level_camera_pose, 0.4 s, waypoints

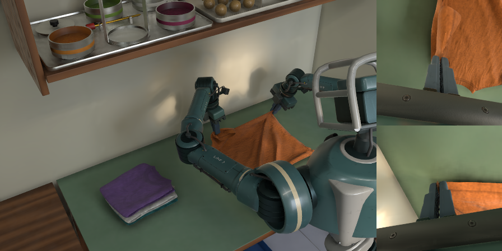R 328 1028 1485, -28 92 29, 47 39 -79, 4. L 68 965 1274, 18 98 5, 49 -5 -87, 2. Base. Camera 1075, -2 59 80, 100 4 0
R582757621472592529547539421004 L517741568518598505549495413002 B500500500

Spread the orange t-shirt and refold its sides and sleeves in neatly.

R580761626469588536545547424006 L513741576518598505550495413000
